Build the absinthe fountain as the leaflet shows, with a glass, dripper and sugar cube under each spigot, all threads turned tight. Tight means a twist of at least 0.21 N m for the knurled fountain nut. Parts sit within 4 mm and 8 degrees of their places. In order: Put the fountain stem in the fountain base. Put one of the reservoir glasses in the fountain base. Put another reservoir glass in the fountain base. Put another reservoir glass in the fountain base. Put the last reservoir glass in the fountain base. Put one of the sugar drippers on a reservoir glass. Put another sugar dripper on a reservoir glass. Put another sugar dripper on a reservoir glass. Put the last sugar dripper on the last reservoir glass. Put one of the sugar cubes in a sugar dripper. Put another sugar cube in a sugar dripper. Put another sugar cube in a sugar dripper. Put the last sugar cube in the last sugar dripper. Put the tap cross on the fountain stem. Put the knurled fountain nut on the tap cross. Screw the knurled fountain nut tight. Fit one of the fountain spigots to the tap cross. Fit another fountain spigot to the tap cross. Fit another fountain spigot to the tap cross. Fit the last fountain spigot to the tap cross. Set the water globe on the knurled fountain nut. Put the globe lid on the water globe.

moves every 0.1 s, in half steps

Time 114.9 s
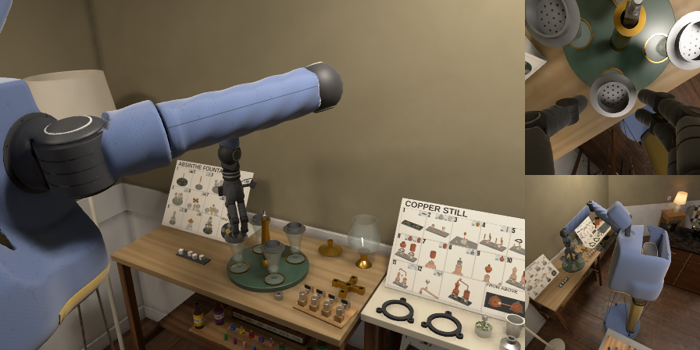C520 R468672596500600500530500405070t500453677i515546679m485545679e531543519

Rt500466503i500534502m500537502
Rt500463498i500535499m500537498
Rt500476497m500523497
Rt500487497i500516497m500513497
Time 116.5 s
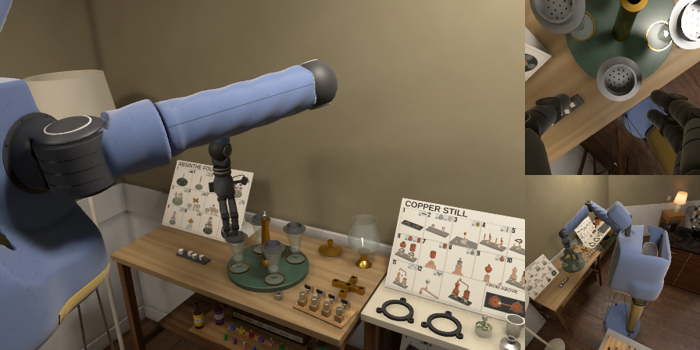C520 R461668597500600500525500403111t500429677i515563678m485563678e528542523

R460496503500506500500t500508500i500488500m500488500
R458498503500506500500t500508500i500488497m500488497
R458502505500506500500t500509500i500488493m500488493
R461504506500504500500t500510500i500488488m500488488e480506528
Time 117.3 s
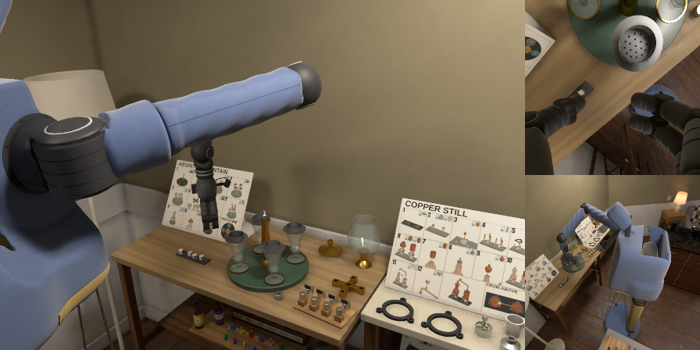C520 R445671601500600500515500401056t500453675i515531661m485531661e520544535

R471520519502504500500t500512483i500494499m500494499
R475522520502504500500t500511489i500495500m500495500
R477522520500506500500t500509494i500496500m500496500
R479522522t500507499
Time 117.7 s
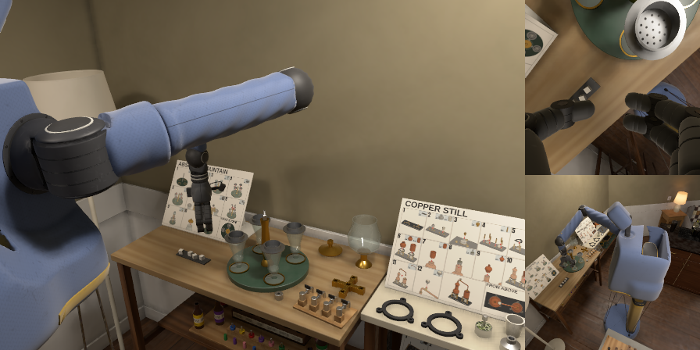C520 R440676605500600500512500401036t500466659i515525660m485525660e515548541

R482524523502504500500t500506500
R483526521502504500500t500505500
R485524521500504500500
R485524521500504500500t500503499i500498499m500498499
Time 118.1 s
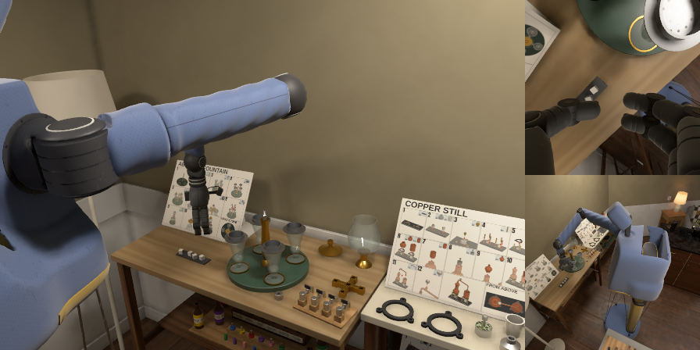C520 R437682610500600499509499400026t500474659i515522660m485522660e511552546

R484526523502504500500t500500499i500499500m500499500e483516519
R485528521502504500500t500502499i500498499m500498499
R487528520502504500500t500502501i500501501m500501501
R489528518500504500500t500502501
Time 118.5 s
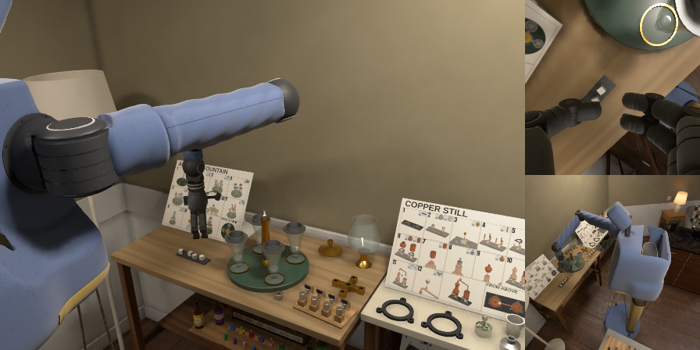C520 R434689615500600500506500400023t500476658i515521660m485521660e507556550

R489528518500506500500
R488526514i500501500
R490524512502504500500
R491524510502504500500
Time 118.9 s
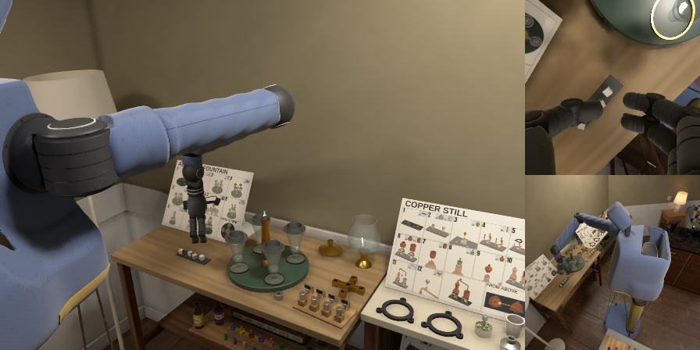C520 R432695619500600499502499400023t500477659i515522660m485522660e504561553

R493524509502504500500
R493522507502504500500
R495520505
R494520503500502500500
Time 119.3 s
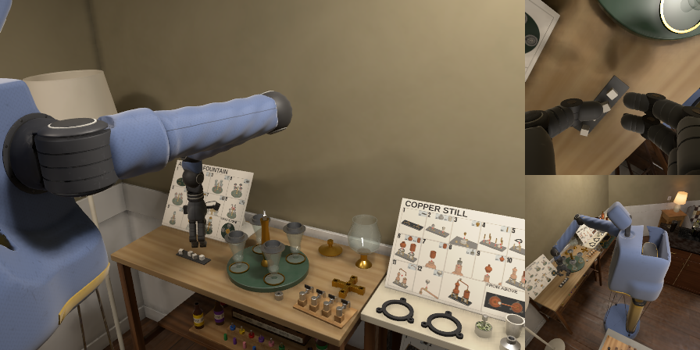C520 R431700621500600500500500400023t500477659i515522660m485522660e502565554

R494518503500504500500
R496516501
R496514501
R498512498
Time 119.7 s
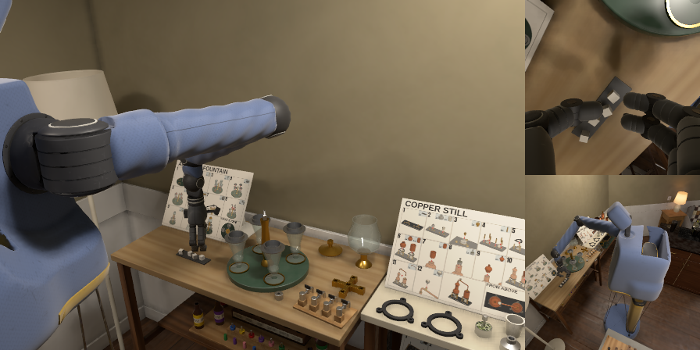C520 R431705621500600500498500400023t500477659i515522660m485522660e501568555

R498510498
R498508498
R498506498
R498502498
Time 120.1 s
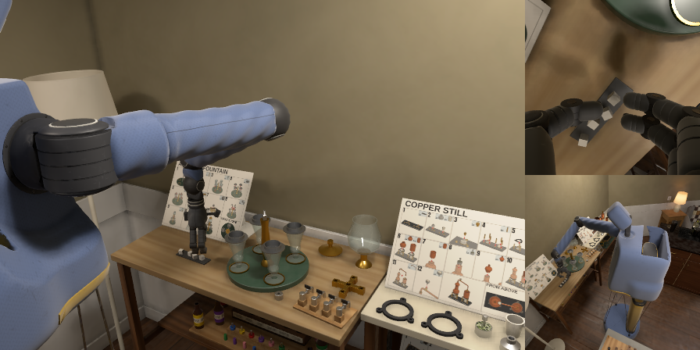C520 R431707621500600500498500400023t500477659i515522660m485522660e501570555

hold
hold
R495516497500498498500
R495532497500494498500e487518508
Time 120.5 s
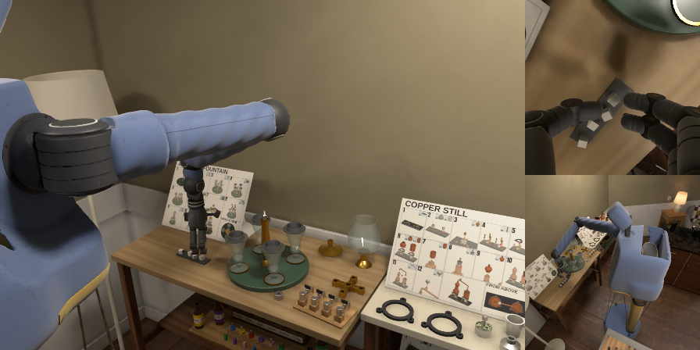C520 R431709621500600500499500400023t500477659i515522660m485522660e500571556

R495532497e492518503
R498522500e496514501
R498512498
hold
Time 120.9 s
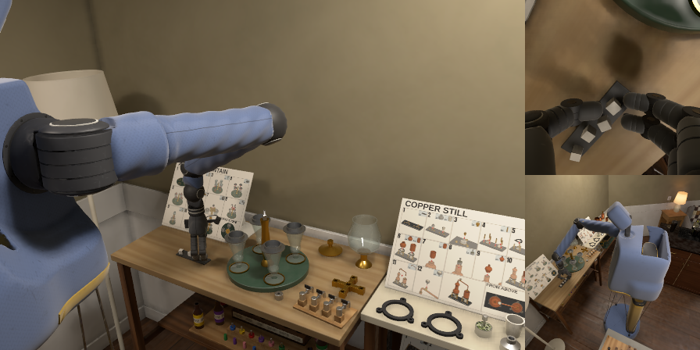C520 R431714621500600500501500400023t500477659i515522660m485522660e499573556

hold
Rt500504500i500496500m500495500
Rt500505500i500495500
Ri500495500m500494500
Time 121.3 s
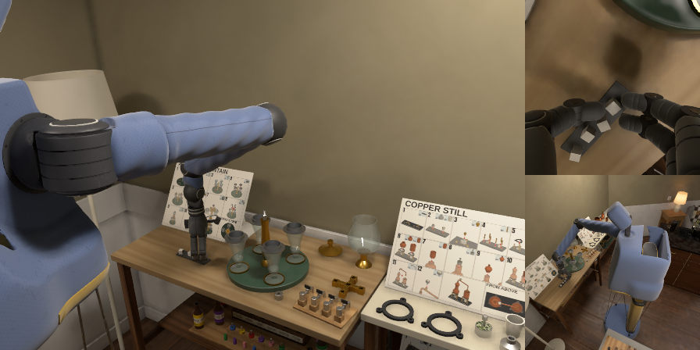C520 R431714621500600500501500400016t500480659i515519660m485518661e499573556

Rt500504500i500495500m500494500
Rt500503500i500495500m500494500
Rt500503500i500495500m500494500
Rt500503500i500495500m500494500
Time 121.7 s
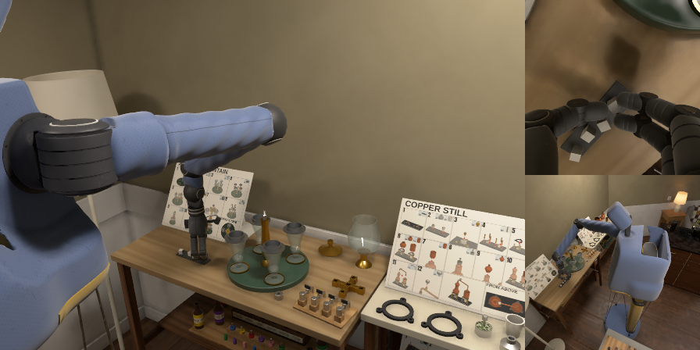C520 R431714621500600500501500400008t500483659i515514660m485513661e499573556

Rt500504500i500495500m500494500
Rt500500499i500499499m500499499
Rt500502498i500498498m500498498
Rt500504496i500497497m500497496
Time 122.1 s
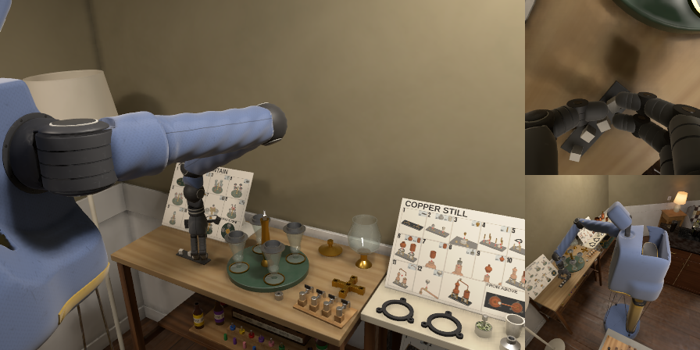C520 R431714621500600500501500400006t500483659i515513660m485511661e499573556

R498498498t500505497
Rt500506497i500496498m500496498
hold
R498494498
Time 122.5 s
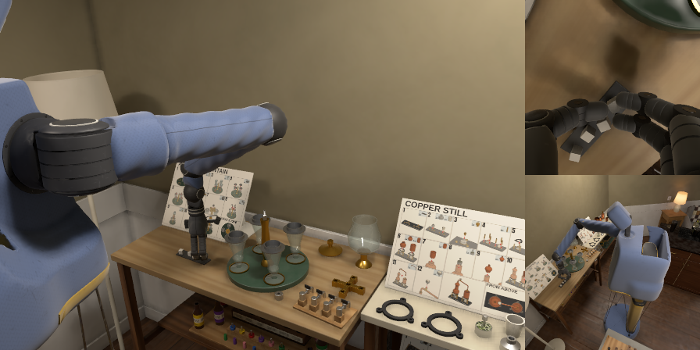C520 R431714621500600500501500400006t500483659i515513660m485511660e499573556

R500474500i500495498
R507452503500502500500
R528432512500508500500
R554422520500512500500
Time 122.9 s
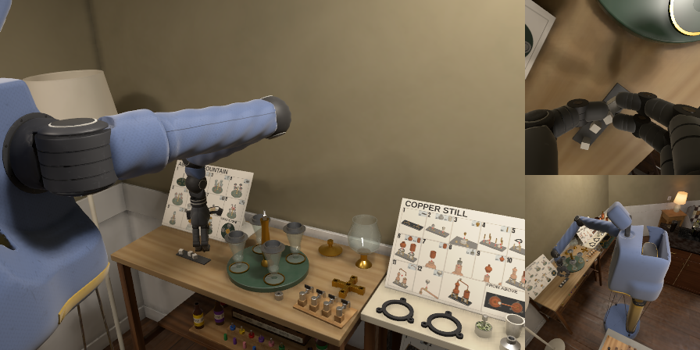C520 R435704623500600500497500400006t500484659i515513660m485511661e502568554

R571416527500514500500
R580412531500514500500e532448474
R584412531500514500500
R586412532500514500500
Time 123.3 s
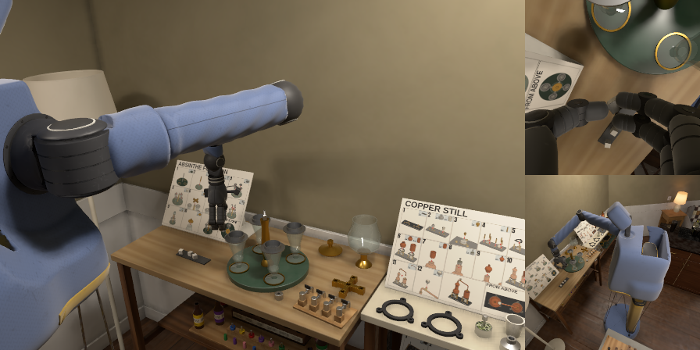C520 R453686629500600501486501401006t500484659i515513660m485511661e510557548

R590414528498516500500
R595418521498516498500e522456474
R599424508500516498500e529458465
R603430497500518498500e534468458
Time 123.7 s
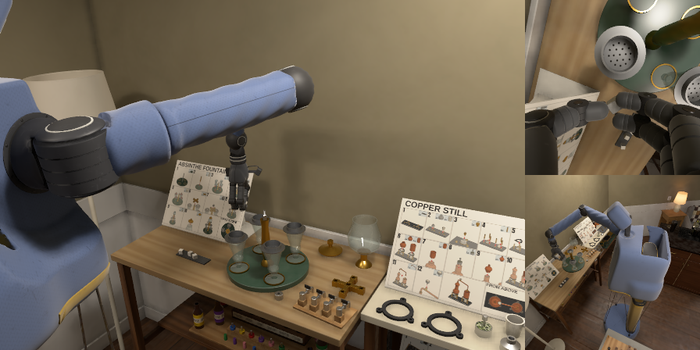C520 R475669633500600500475500403006t500484659i515513660m485511661e516547540

R608444478500520500500e538468449
R610456464500520500500e536452446
R609472446500520498500e542468436
R602486433500520498500e549494427
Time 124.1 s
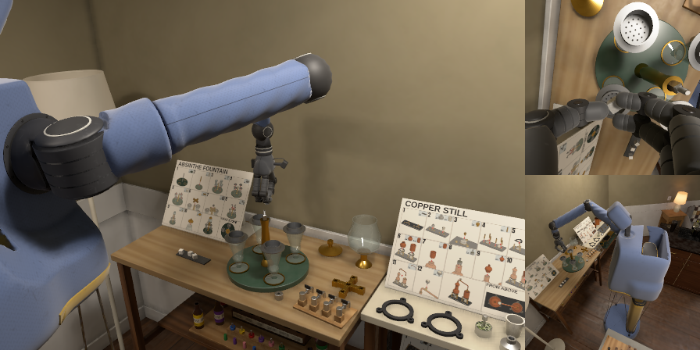C520 R499662624500600500460500408006t500484659i515513660m485511661e525538526

R596502428500518498500e549508425
R590512429500518500500e545514426
R575524439498518500500
R555536454498518498500
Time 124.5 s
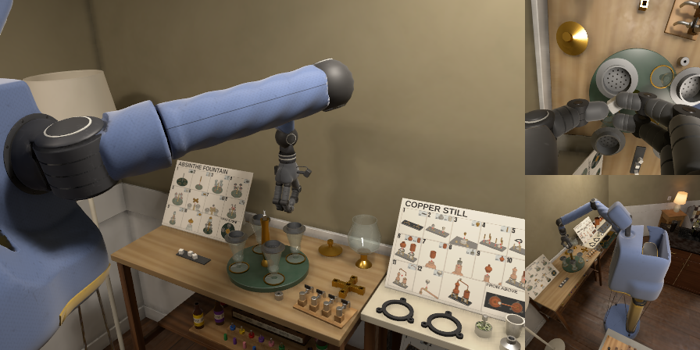C520 R517666610500600500448500414006t500484659i515513660m485511661e535540510

R528540475500512498500
R511536490500508498500
R499520496
hold
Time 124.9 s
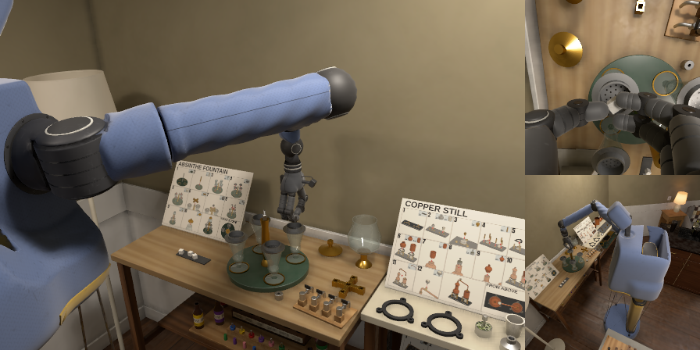C520 R520673608500600499444500417006t500484659i515513660m485511661e537545508

hold
R497496496
hold
R496502499500494500500
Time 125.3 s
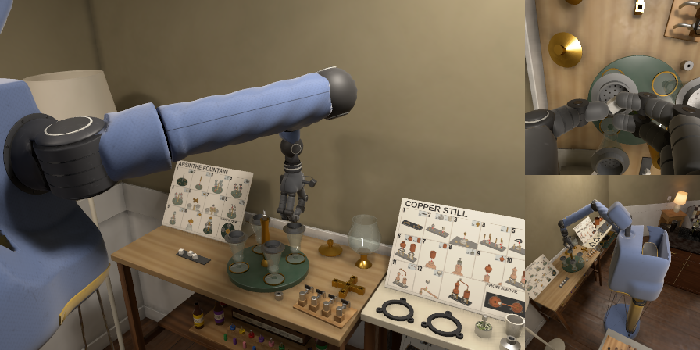C520 R520672607501600500444500417006t500484659i515513660m485511661e537545508

R495510497500484500500
R495518497500484500500
R495520497
R496518499
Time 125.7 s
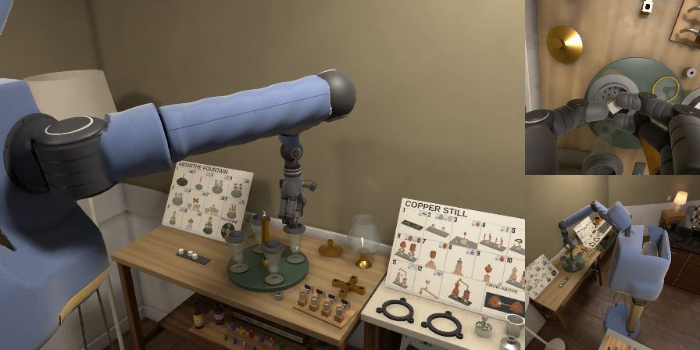C520 R520677607500600499451500413006t500484659i515513660m485511661e537546508

R498514498
R498510498
R498502498502498500500
hold
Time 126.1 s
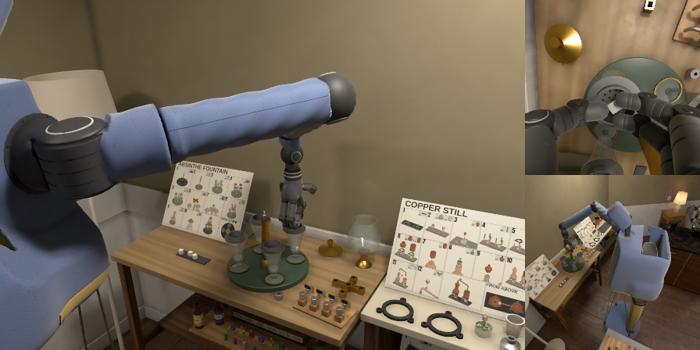C520 R520679607500600500452500412006t500484659i515513660m485511661e537548509

R496496499500500500500
R496496499
Rt500503498i500497498m500498499
Rt500499500i500499500m500499500
Rt500498500i500502500m500502500
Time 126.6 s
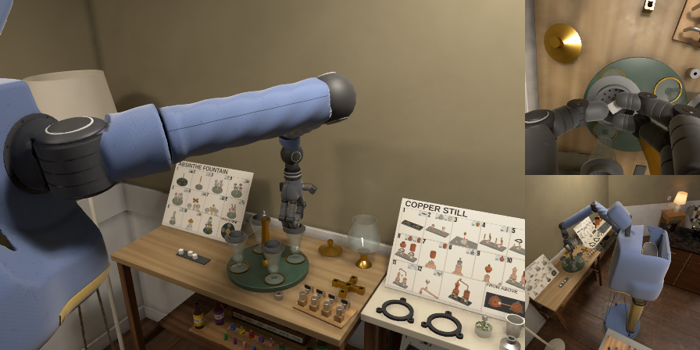C520 R520679607500600500452500412006t500483659i515513660m485511661e537548509

Rt500497500i500503500m500503500
Rt500496500i500505500m500506500
Rt500494500i500508500m500510500
hold
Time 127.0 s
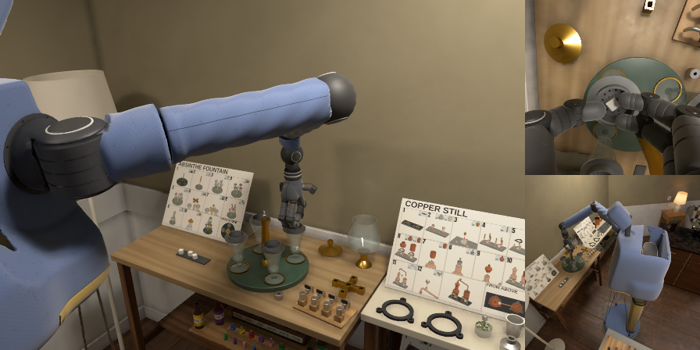C520 R520679607500600500452500412013t500480659i515516660m485515661e537548509

Rt500497500
hold
hold
hold
hold
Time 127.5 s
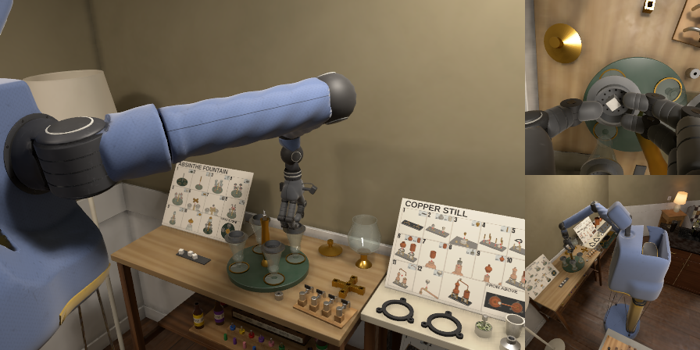C520 R520679607500600500452500412023t500476659i515522661m485522661e537548509

R498490498e498494502
R498476498
R496464499
R496464499
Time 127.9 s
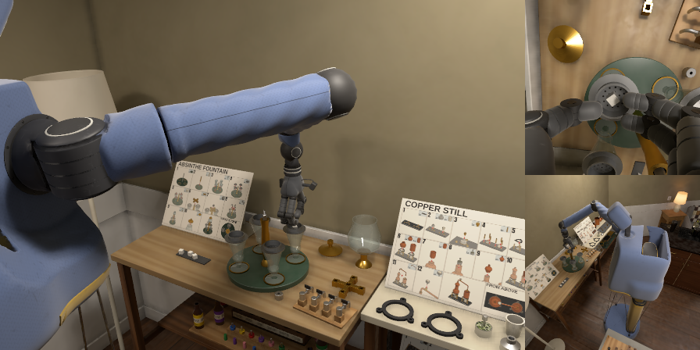C520 R520674607500600500452500412023t500476659i515522661m485522661e537545508

R498472498
hold
hold
hold
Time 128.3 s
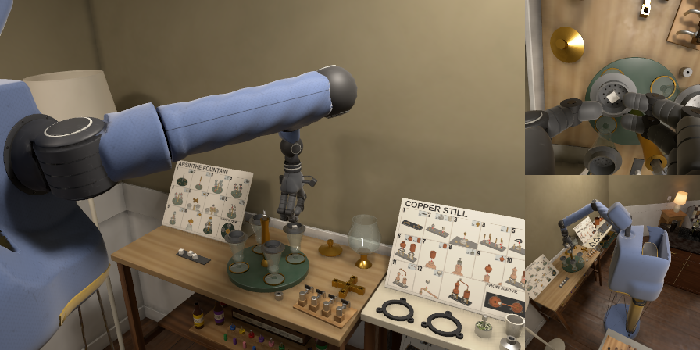C520 R520672607500600500452500412023t500476659i515522661m485522661e537544507

R496496499
hold
R496494499
hold
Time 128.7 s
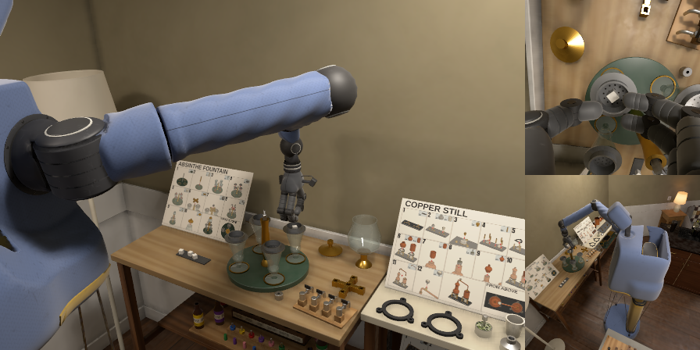C520 R520672607500600500452500412023t500476659i515522661m485522661e537544507

hold
hold
R492468501500498500500
R481440505
R454422518500496500500
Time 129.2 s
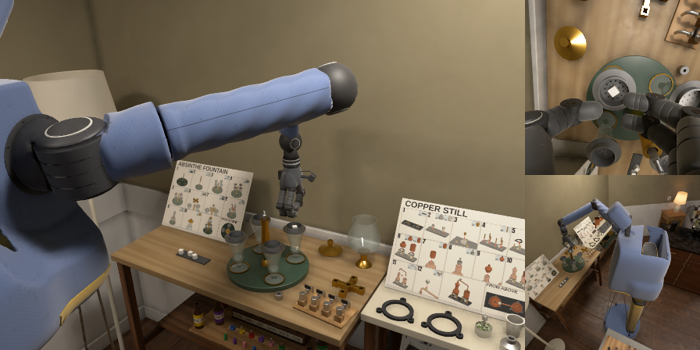C520 R518666608500600500453500412023t500476659i515522661m485522661e537541507

R424424531500494500500e476464538
R400444543500492500500e465470558
R386470549500492500500e459488572
R380494548498494500500e454502578
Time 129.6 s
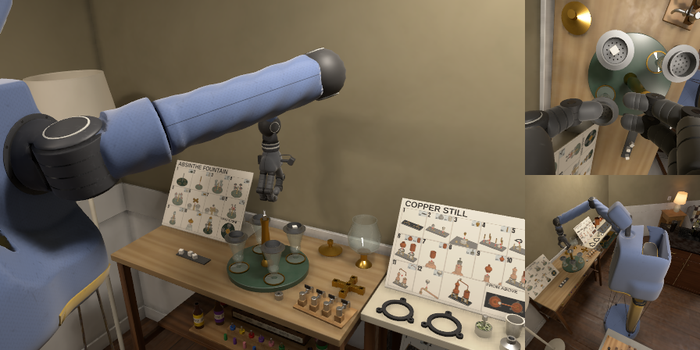C520 R499655616500600500457500410023t500476659i515522661m485522661e530534517

R379508542500494500500e452506577
R378522534500494500500
R379532526500494500500
R381546516
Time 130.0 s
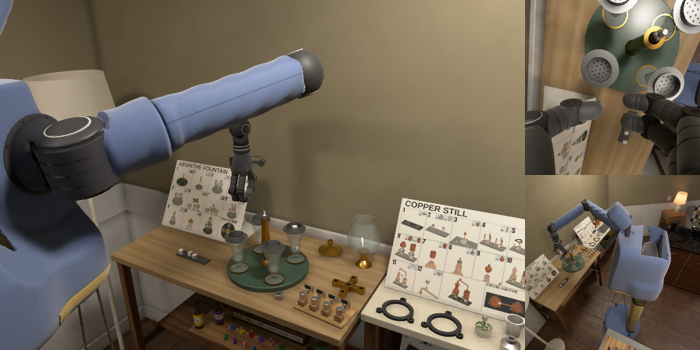C520 R474660625501600499461500408023t500476659i515522661m485522661e520537533

R384558509502496502500
R391566502502494502500e456542556
R394572495e453546556
R395576493500496500500
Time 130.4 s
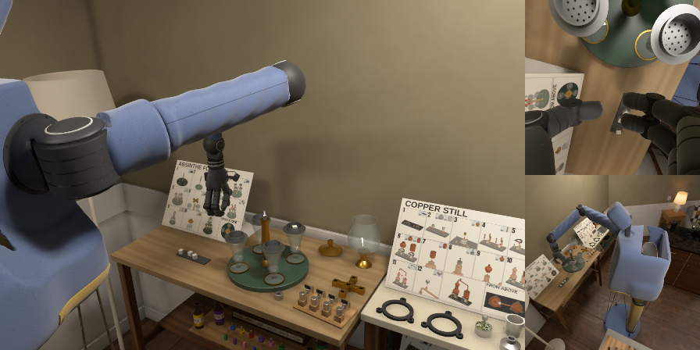C520 R452672626500600500464500407023t500476659i515522661m485522661e510545546

R401580492500494500500
R407584491
R415586490502496502500
R434582491502496502500
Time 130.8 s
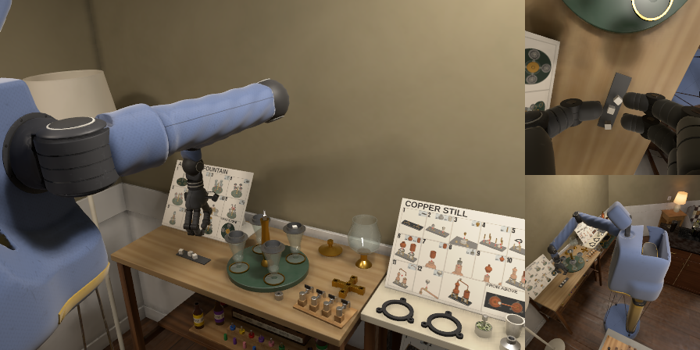C520 R430693624500600499467499406023t500476659i515522661m485522661e500558557

R452574494502496500500e467554524
R475558496e476538516
R489544498
R496522499
